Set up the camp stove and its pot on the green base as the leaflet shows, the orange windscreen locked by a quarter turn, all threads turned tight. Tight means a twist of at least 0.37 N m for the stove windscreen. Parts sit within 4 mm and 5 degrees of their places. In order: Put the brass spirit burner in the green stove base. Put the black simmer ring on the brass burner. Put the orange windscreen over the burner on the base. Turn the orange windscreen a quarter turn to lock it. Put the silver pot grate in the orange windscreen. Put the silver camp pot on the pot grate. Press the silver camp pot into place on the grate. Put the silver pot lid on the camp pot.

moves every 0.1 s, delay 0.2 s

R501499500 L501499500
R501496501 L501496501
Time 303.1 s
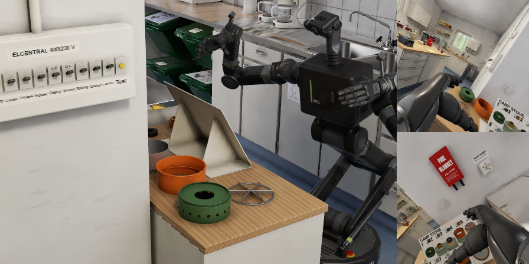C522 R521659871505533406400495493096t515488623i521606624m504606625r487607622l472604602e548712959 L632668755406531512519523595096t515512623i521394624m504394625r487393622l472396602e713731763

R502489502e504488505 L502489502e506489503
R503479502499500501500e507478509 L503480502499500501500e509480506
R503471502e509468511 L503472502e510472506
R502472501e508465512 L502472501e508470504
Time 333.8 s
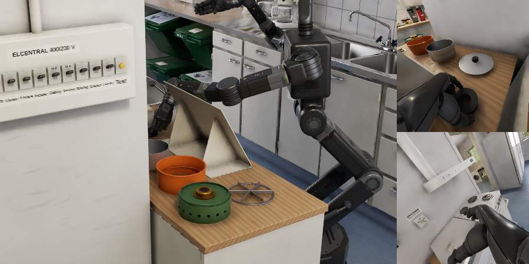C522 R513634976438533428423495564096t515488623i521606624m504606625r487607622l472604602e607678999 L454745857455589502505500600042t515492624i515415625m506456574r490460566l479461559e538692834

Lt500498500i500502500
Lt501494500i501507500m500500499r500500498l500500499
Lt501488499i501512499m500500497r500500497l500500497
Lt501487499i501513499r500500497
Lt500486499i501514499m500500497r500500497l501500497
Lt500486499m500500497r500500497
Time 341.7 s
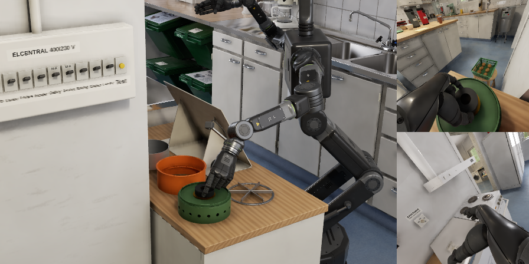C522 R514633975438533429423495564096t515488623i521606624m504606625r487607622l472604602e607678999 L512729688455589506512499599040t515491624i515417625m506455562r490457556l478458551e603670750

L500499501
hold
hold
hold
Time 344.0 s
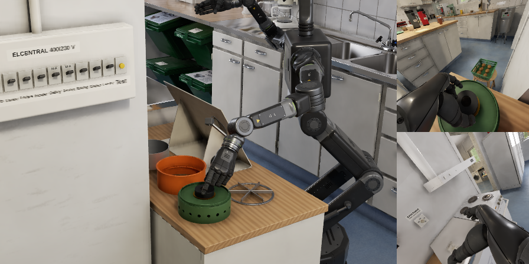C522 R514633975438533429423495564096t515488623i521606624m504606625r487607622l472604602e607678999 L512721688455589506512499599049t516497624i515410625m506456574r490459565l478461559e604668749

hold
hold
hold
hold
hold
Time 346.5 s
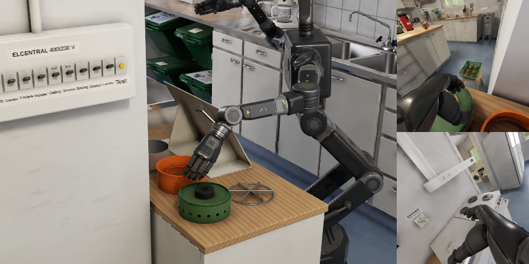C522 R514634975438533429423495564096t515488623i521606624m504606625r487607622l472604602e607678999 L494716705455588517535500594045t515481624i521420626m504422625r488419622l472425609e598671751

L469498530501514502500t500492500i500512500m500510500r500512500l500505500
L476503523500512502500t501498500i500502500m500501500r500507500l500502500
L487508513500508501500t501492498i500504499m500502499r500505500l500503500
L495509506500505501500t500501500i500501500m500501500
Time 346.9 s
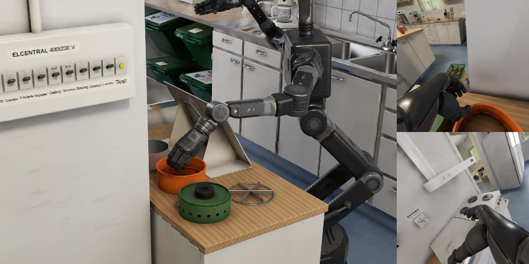C522 R514634975438533429423495564096t515488623i521606624m504606625r487607622l472604602e607678999 L483716716457587525550500587027t515474624i521431626m504432625r488432622l472430609e590674753

L499506501t500497500i500504500m500502500
L500503501500501500500t500501501i500501500m500502500
Lt500498500i500501500m500501500
Lt500501500i500501500m500501500
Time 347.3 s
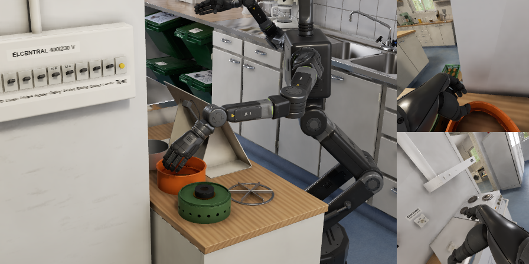C522 R514633975438533429423495564096t515488623i521606624m504606625r487607622l472604602e607678999 L481719717458587527554500584022t515471624i521434625m504433625r488434622l472432609e589676754

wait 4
L501498500
hold
hold
L500499500
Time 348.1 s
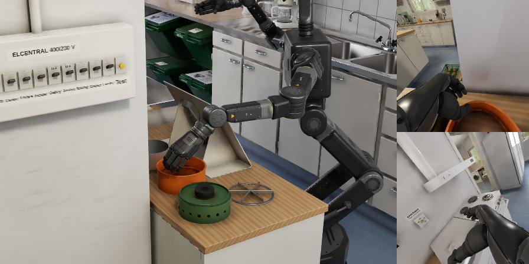C522 R514634975438533429423495564096t515488623i521606624m504606625r487607622l472604602e607678999 L482719717458587527554500584022t515472624i521435625m504434625r488434622l472432609e589676754

hold
hold
L500509501
L500520501
L500528500
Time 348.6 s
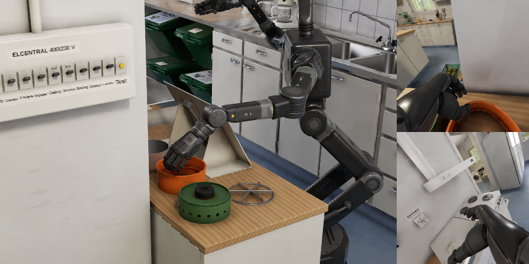C522 R514634975438533429423495564096t515488623i521606624m504606625r487607622l472604602e607678999 L482719717458587527554500584022t515472624i521435625m504434625r488434622l472432609e589676754

L499529500
L499525500e495505503
L500518501t500498500i500502500m500502500r500504500l500503500e497503502
L501509500t500495500i500505500m500505500r500506500l500505500
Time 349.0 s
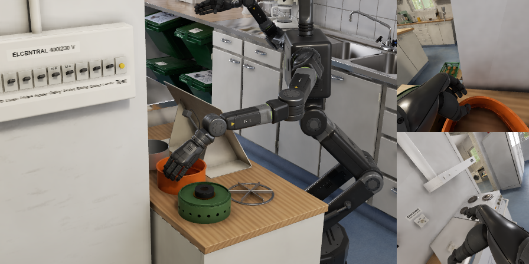C522 R514634975438533429423495564096t515488623i521606624m504606625r487607622l472604602e607678999 L481730717458587527554500584022t515472624i521435625m504434625r488434622l472432609e587679755

L501505501r500506500l500505500
L500501500t500496500i500505500m500505500r500506500l501505500
Lt500496500i500505500m500505500r500506500l501505500
Lt500496500i500505500m500505500r500506499l500505500
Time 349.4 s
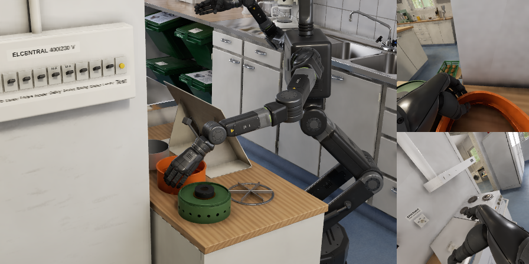C522 R514634975438533429423495564096t515488623i521606624m504606625r487607622l472604602e607678999 L482734717458587527554500584013t515468624i521439625m504439625r488440622l472437609e587680755

Lt500496500i500505500m500505500r500506499l500505500
Lt500496500i500505500m500505500l500505500
Lt499496500i500505500m500505500l500504500
Lt499496500i500500499
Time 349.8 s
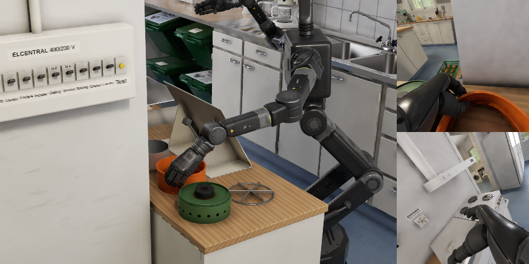C522 R514634975438533429423495564096t515488623i521606624m504606625r487607622l472604602e607678999 L482734717458587527554500584003t516463624i521445626m504445625r488448621l472444609e587680755

Lt500495498i499505498m500501499r500503500l500504500
Lt502483493i499511495m500503497r500504500l500505500
Lt503474487i498517493m500506496
Lt504471486i498518492m500508496
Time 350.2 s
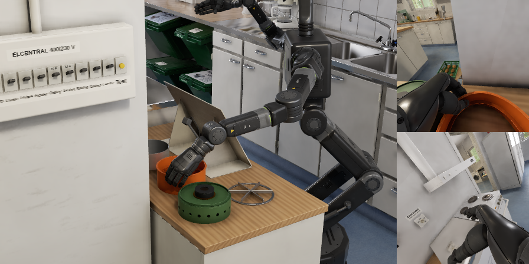C522 R514634975438533429423495564096t515488623i521606624m504606625r487607622l472604602e607678999 L482734717458587527554500584000t515460624i521447626m504448625r488451621l472449609e586680755

Lt504473486r500503498
Lr501504498
L501493501t502473486m501506497
L501483501r501502499
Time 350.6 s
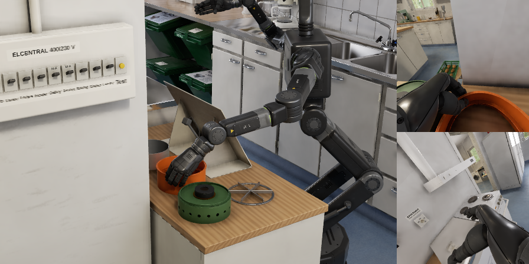C522 R514634975438533429423495564096t515488623i521606624m504606625r487607622l472604602e607678999 L482734717458587527554500584000t517459624i524448626m503449624r488453621l472451609e586680755

L502474500500496500500
L504471499500489500500
L506472498500483500500
L509473496500480500500
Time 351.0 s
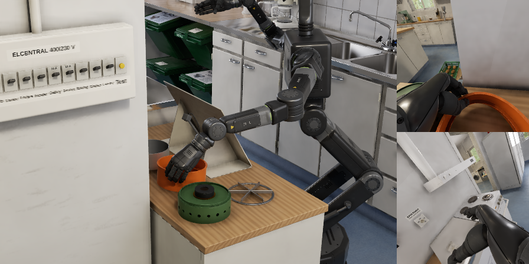C522 R514634975438533429423495564096t515488623i521606624m504606625r487607622l472604602e607678999 L482727717457587524549500587000t517460624i524449625m503449624r488452621l472451609e589677754

L511475494501480500500
L514478492501480500500
L516481490501480500500
L519483488500480500500
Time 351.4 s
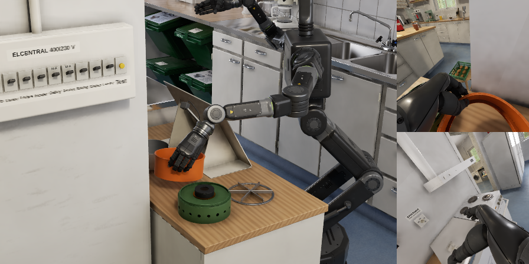C522 R514634975438533429423495564096t515488623i521606624m504606625r487607622l472604602e607678999 L485718714452587513526500596000t517460624i524449625m503449624r488452621l472451609e592673752

L522486486500480500500
L524490485500481500500
L525492483501481500500
L526493482501481500500
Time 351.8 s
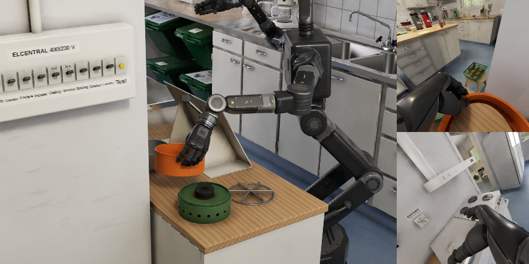C522 R514634975438533429423495564096t515488623i521606624m504606625r487607622l472604602e607678999 L495712708450586497496501600000t517460624i524449625m503449624r488452621l472451609e595671751

L526493482500480500500
L527493482500480500500t501472486r500504498
L527494482500480500500
L527494482501480500500
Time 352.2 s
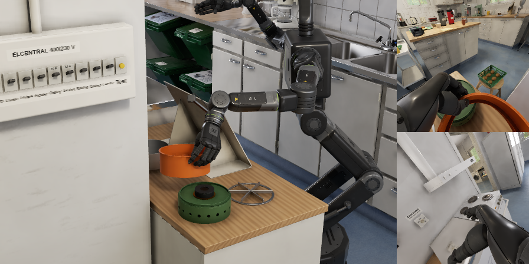C522 R514633975438533429423495564096t515488623i521606624m504606625r487607622l472604602e607678999 L504710701452586486472500596000t517460624i524449625m503449624r488452621l472451609e597670751

L526494482501481499500i495517492r501505497
L526493481500480500500
L526493481500480500500
L526493482500480500500
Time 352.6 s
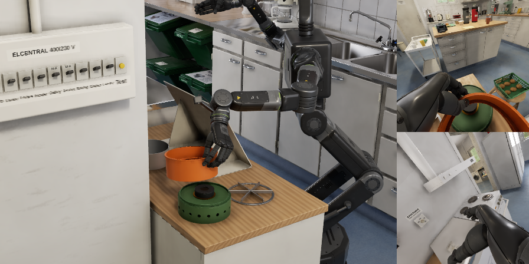C522 R514633975438533429423495564096t515488623i521606624m504606625r487607622l472604602e607678999 L515708693458587474447500585000t516460624i523449625m503449624r487453621l472451609e597670751

L525494482500481500500
L524496483500480500500
L520500486500481500500
L514507491500482500500e483502505
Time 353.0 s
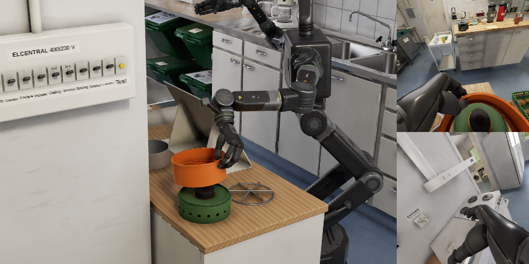C522 R514633975438533429423495564096t515488623i521606624m504606625r487607622l472604602e607678999 L526706685466586463426500568000t516460624i522448625m503449624r487453620l472451609e595670751

L507510495500486500500
L503510498500491500500
L501508500500496500500
L501505501500498500500
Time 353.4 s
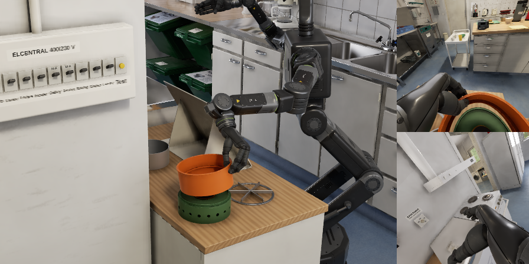C522 R514634975438533429423495564096t515488623i521606624m504606625r487607622l472604602e607678999 L531710681476587456413500549000t516460624i522448625m503449624r487453620l472451609e588672753

hold
L500499501
hold
hold
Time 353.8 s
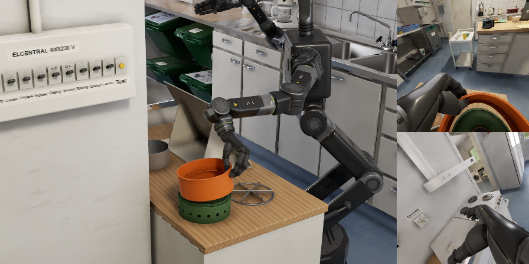C522 R514633975438533429423495564096t515488623i521606624m504606625r487607622l472604602e607678999 L531711680477587456412500547000t516460624i522448625m503449624r487453620l472451609e588672754

hold
hold
L499498501
L499498502500500501500
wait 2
Lt500472486m501507497
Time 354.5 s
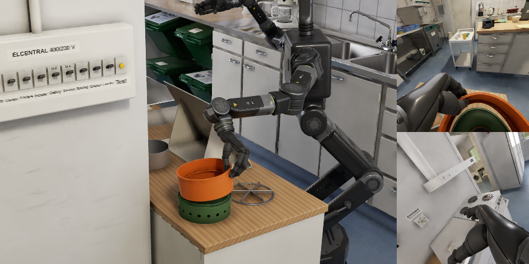C522 R514634975438533429423495564096t515488623i521606624m504606625r487607622l472604602e607678999 L531711681476586456412500547000t516460624i522448625m503449624r487453620l472451609e588672754

hold
L501500500500500501500
L501502500501500503500
L501504500502500504500
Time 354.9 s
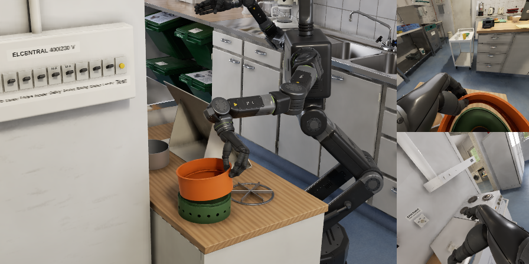C522 R514634975438533429423495564096t515488623i521606624m504606625r487607622l472604602e607678999 L531711681476587456412500547000t516460624i522448625m504449625r487453620l472451609e588672754

L501504501502500504500
L502504501502500504500
L501504500501500504500
L501504500501500504500
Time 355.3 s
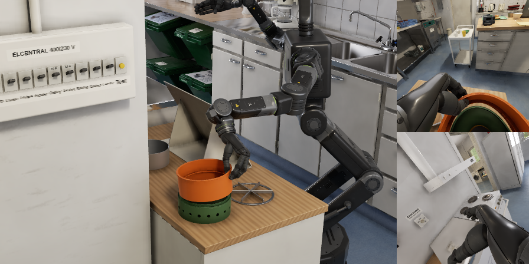C522 R514633975438533429423495564096t515488623i521606624m504606625r487607622l472604602e607678999 L531714681472586458412495547000t516460624i522448625m504449625r487453620l472451609e590672753

L501505501501500504500
L501504501502500504500
L501505501502500504500
L501504500
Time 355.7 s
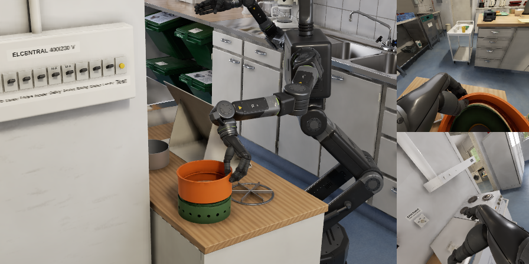C522 R514633975438533429423495564096t515488623i521606624m504606625r487607622l472604602e607678999 L531716680468585459412489547000t515460624i522448625m504449625r487453620l472451609e592672752

L501504501
L500505501500500501500
L500505501
L500505501
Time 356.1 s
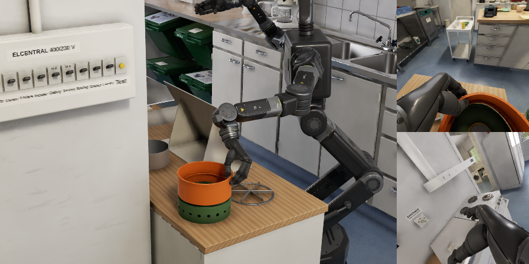C522 R514633975438533429423495564096t515488623i521606624m504606625r487607622l472604602e607678999 L532719680465585460413486547000t515460624i522449625m504449625r487453620l472451609e593673752

L500498501m501506497r501503499
hold
hold
hold
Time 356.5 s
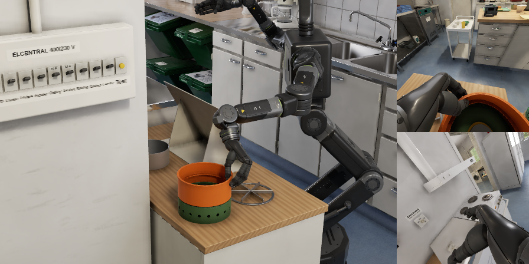C522 R514634975438533429423495564096t515488623i521606624m504606625r487607622l472604602e607678999 L532719681465585460413486547000t515460624i522448625m504449625r488453620l472451609e593673752

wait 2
L499499500500501500500
L498501498500504500500
L497503495500508501500
L495505492500513501500
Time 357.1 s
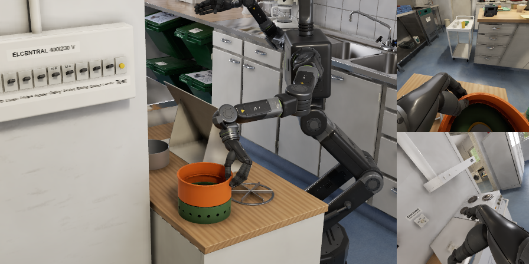C522 R514633975438533429423495564096t515488623i521606624m504606625r487607622l472604602e607678999 L532719680465585460413486547000t515460624i522449625m504449625r488453620l472451609e593673752

L492505489500517500500
L490505487500519500500
L489505487500520500500
L488506489500520500500
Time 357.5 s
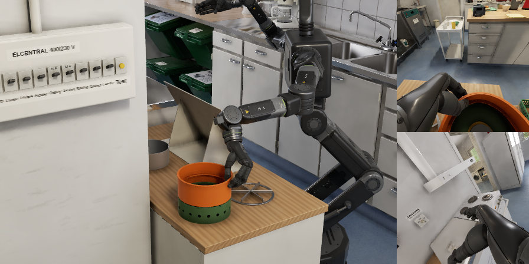C522 R514633976438533428423495564096t515488623i521606624m504606625r487607622l472604602e607678999 L530719677458585467423486562000t515460624i522448625m504449624r488454620l472451609e596672751

L487506490500520500500
L486506490501520500500
L485506491501519500500
L484506492500519500500
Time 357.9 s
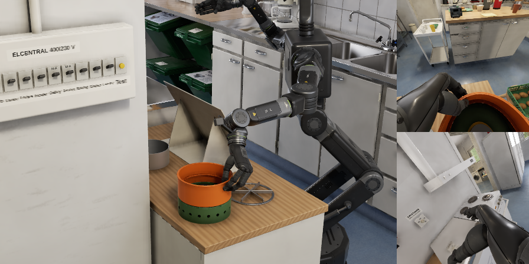C522 R514633975438533428423495564096t515488623i521606624m504606625r487607622l472604602e607678999 L526719672450585481445486582000t515460624i522448625m504449624r488454620l472451609e597672751

L485506494500518500500
L486506496500515500500
L488506497500512500500
L489507499500510500500
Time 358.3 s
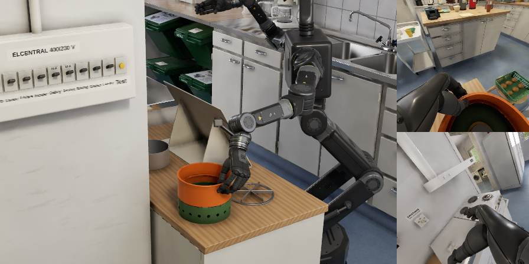C522 R514633975438533428423495564096t515488623i521606624m504606625r487607622l472604602e607678999 L522719669447585492463486592000t515460624i522448625m504449624r488454620l472451609e594673752

L491507500500507500500
L493506501501504500500
hold
hold
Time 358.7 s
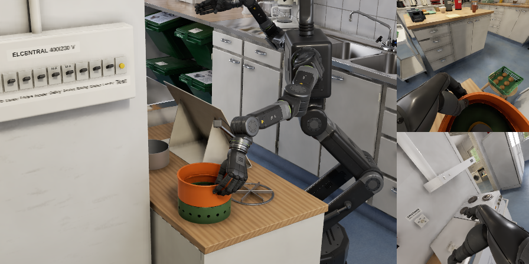C522 R514633975438533429423495564096t515488623i521606624m504606625r487607622l472604602e607678999 L520719668446584497474487596000t515460624i522448625m504449624r488454620l472451609e590674753

hold
hold
L497505503
L498503502500500499500t501478490i498514493m500504498r500501499
L499502502500499499500t500492497i499505498m500501499r500501500
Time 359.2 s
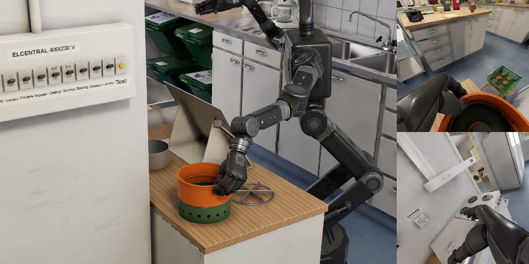C522 R514633975438533429423495564096t515488623i521606624m504606625r487607622l472604602e607678999 L520719667446584498475486596000t515460624i522448625m504449624r488453620l472451609e590674753

L500500502t500501500i500499500m500499500r500499500
L500500501501499500500t500501500i501499500m500499500r500499500l500498500
Lt500501500i500499500m500498500r500498500l500497500
L499500501500499500500t500502500i500498500m500498500r500497500l500496500
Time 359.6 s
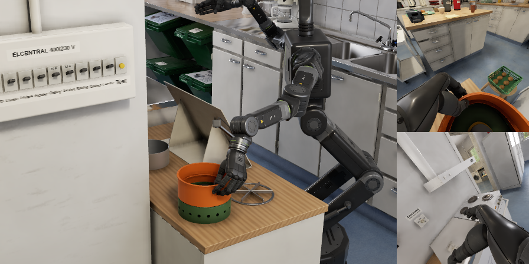C522 R514633975438533429423495564096t515488623i521606624m504606625r487607622l472604602e607678999 L520719668447585498474486596000t516462624i522447626m504448624r488452620l472450609e591673753

Lt500505500i500493500m500493500r500496499l500493500
L500499501t500510500i500487500m500489501r500487501l499486500
Lt500508500i500490500m500490501r500489501l500489500
Lr500490501l500493500
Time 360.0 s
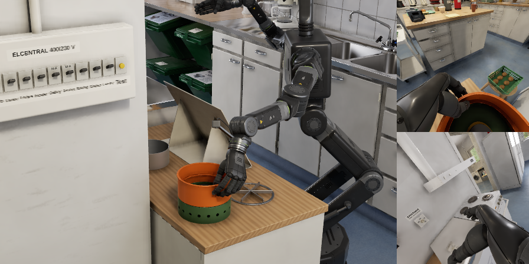C522 R514633975438533429423495564096t515488623i521606624m504606625r487607622l472604602e607678999 L520720668447585497473486595017t516469624i522437626m504438625r488442621l472439609e590674753

Lr500494501l501495500
hold
L502499502500498500500
L504499504499494499500t499500500r500499500
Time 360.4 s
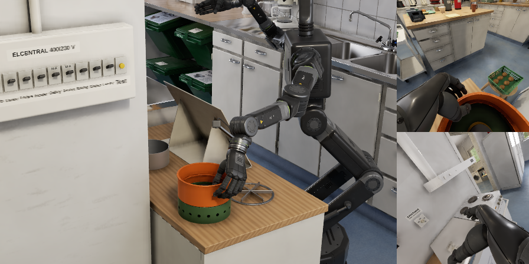C522 R514633975438533429423495564096t515488623i521606624m504606625r487607622l472604602e607678999 L520720668447585497473486595023t516472624i522434626m504435625r488435622l473433609e590674753

L507499506499490498500
L510498509498485498500
L512498510498482498500
L512499512498480497500
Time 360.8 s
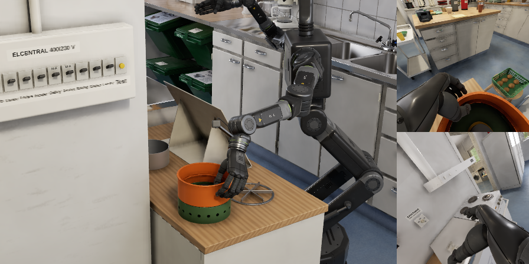C522 R514633975438533429423495564096t515488623i521606624m504606625r487607622l472604602e607678999 L523720670450586487458489590023t515472624i522434626m504435625r488434622l473432609e595673752

L511499513498479497500
L510499514498479497500
L509499514498480497500
L507498515498480497500
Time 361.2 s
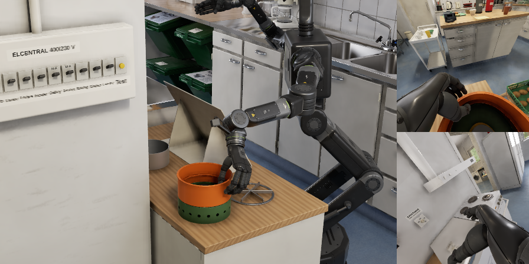C522 R514633975438533429423495564096t515488623i521606624m504606625r487607622l472604602e607678999 L528720673458587473437493577023t515472624i522434626m504435625r488434622l473432609e597672751

L506498516498480497500
L504498516498480497500
L503499514498483498500
L502498511498488498500
